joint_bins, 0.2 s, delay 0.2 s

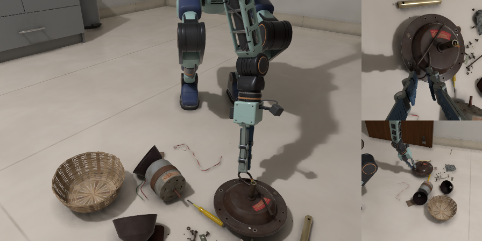R joints 18 98 19 83 29 -28 70, 534 -26 104, 38 -7 -92, 77 -53 35, 22. Torso joints 5. Camera 1139 -259 636, -85 7 -53, 8 100 0

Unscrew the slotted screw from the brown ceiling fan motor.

135 130 126 133 97 120 123 41 128
